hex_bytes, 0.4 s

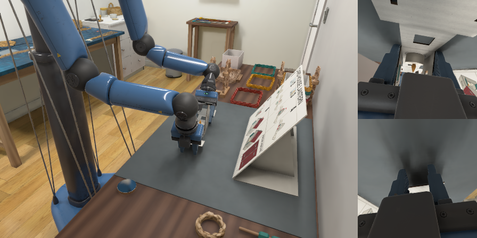R 46 535 724, 10 92 37, -96 0 27, 35. L 110 549 953, -19 71 -68, 96 0 -27, 58. Base. Camera 568, 1 50 87, 100 -2 0

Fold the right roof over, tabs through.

6CE7FE79180870A7F9C30800800800800800800645800800800
